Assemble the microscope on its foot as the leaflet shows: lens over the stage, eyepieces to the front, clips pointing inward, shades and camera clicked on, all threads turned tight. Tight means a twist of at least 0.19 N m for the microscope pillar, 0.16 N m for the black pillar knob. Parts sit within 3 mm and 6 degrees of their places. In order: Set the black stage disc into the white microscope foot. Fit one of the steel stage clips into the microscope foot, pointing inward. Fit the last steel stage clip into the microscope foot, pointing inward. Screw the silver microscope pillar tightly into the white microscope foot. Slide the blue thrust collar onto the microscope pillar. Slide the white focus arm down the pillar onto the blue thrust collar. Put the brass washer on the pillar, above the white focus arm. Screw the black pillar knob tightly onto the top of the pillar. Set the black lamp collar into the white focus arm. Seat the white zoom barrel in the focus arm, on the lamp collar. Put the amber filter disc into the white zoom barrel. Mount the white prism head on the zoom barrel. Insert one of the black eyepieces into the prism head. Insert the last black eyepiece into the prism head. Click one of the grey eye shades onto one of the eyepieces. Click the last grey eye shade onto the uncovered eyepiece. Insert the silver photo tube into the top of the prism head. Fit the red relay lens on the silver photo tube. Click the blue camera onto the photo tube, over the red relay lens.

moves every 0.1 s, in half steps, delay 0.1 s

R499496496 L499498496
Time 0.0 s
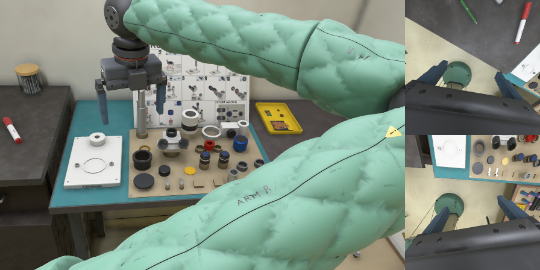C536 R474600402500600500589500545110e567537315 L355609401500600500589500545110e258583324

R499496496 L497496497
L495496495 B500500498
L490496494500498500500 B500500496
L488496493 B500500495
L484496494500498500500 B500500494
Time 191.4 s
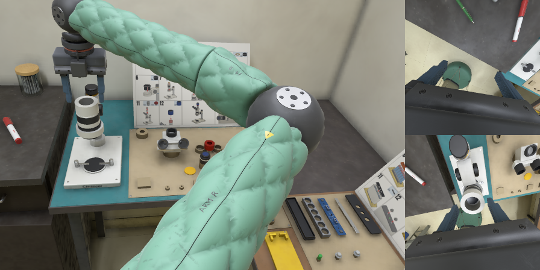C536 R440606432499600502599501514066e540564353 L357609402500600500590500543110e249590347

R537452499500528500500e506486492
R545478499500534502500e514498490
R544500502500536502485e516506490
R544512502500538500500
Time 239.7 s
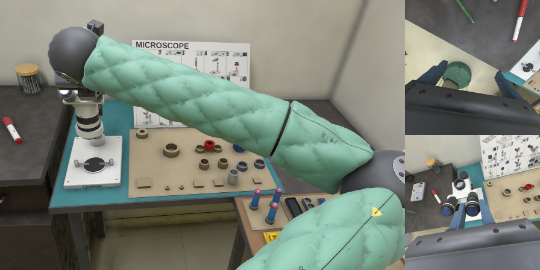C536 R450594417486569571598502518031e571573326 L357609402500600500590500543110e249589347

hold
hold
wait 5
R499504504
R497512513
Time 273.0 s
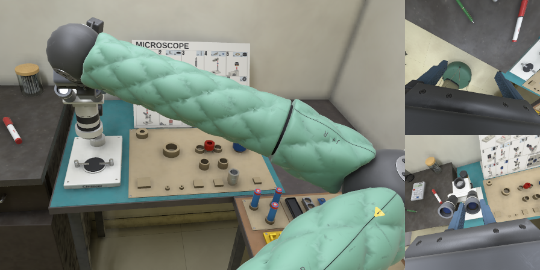C536 R450593415486570571598502517034e572572326 L357609401500600500590500543110e249589347

hold
R500500500
R500502502
R499502502
R499502502
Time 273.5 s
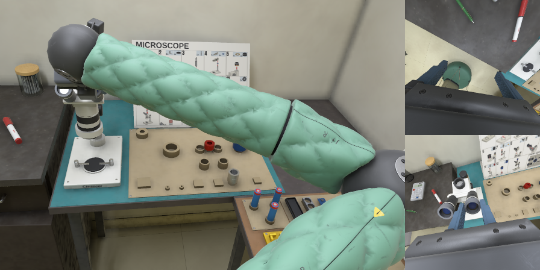C536 R450593416487570571599502517034e571572326 L357609402500600500590500543110e249589347

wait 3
R500500498
R499498496500500500510
Re499498502
hold
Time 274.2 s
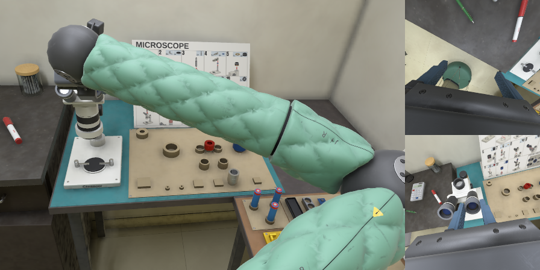C536 R450593416487569571599502517034e571572326 L357609402500600500590500543110e249589347

hold
hold
R501496498
hold
hold
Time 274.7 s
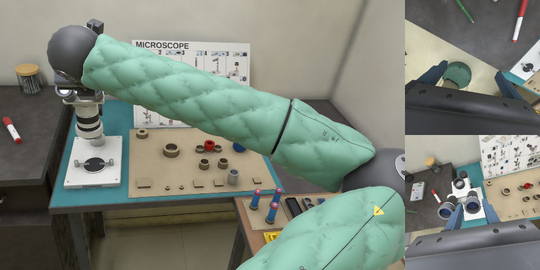C536 R450593416487569571599502517044e571572326 L357609402500600500590500543110e249589347

hold
R502490489
R507480478
R520468462498500499500
R536466452493500498503
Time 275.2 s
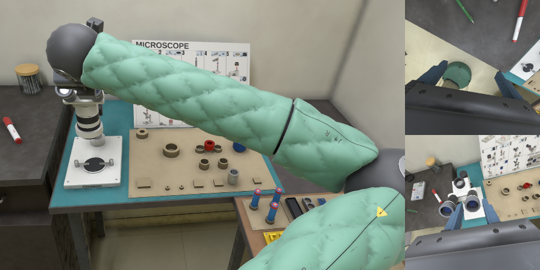C536 R451591413487570570599502517044e573570323 L357609402500600500590500543110e249589347

R559492465487500497500
R583522486481500496500e538518452
R588546505479500497500e533524457
R582558517479500497500e523528470
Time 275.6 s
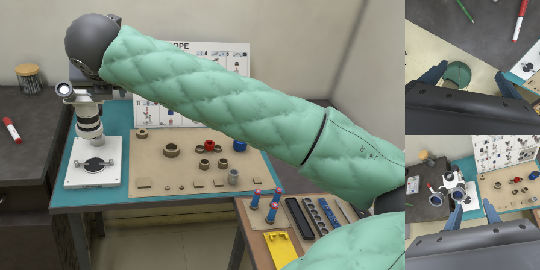C536 R466592407488577562599501517047e581572312 L357608401500600500590500543110e249589347

R577562522478500495500
R575558521480500495500
R578558518481500496500
R580558517479500497500
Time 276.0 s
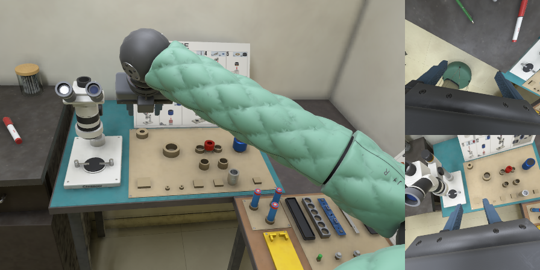C536 R483606412491587549599501517047e586579306 L357609402500600500590500543110e249589347

R577556520480500495500e503518497
R577558522480500495500e502514500
R579558520480502495500e500516502
R577558518480502495500e498516507
